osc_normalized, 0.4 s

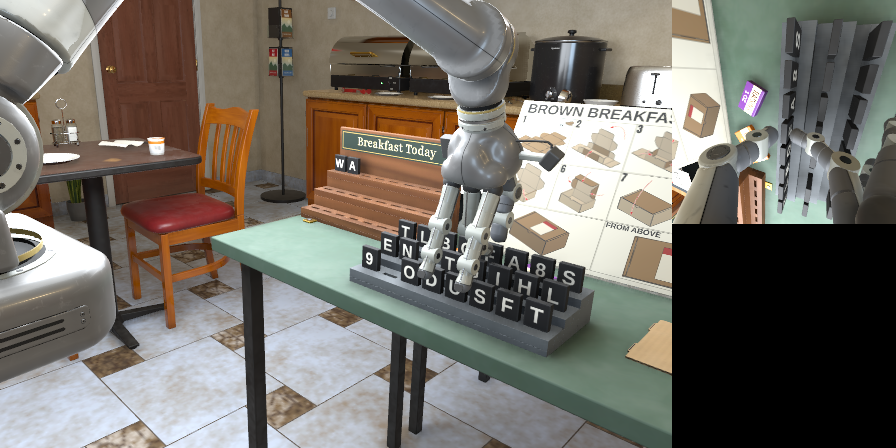R 643 -250 94, 32 -2 -95, -94 6 -32, 15, tips 0 -20 176, 30 125 157, 0 18 178, -30 122 160. Base. Camera -73 -571 340, 72 63 -29, 66 -75 1

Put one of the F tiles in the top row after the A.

[0.002, 0.003, -0.023, 0.000, 0.000, 0.000, 0.99, 0.000, 0.032, 0.000, 0.000, 0.000, 0.000, 0.000, -0.033, 0.000, 0.000, 0.000, 0.000, 0.000, 0.000, 0.000]
